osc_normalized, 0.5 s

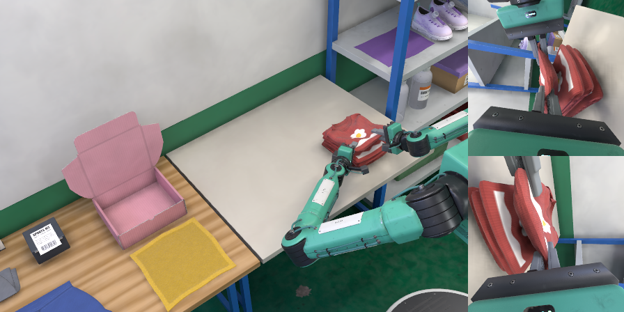R 634 -93 890, 93 7 -37, 37 3 93, 8. L 628 16 885, 49 -86 -15, -7 13 -99, 7. Base. Camera -458 1025 2243, 66 -31 -69, -50 -86 -9

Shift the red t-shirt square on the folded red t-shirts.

[-0.026, -0.011, -0.045, 0.000, -0.012, 0.000, 0.91, -0.026, -0.005, -0.035, 0.106, 0.061, 0.002, 0.89, 0.000, 0.000, 0.000]
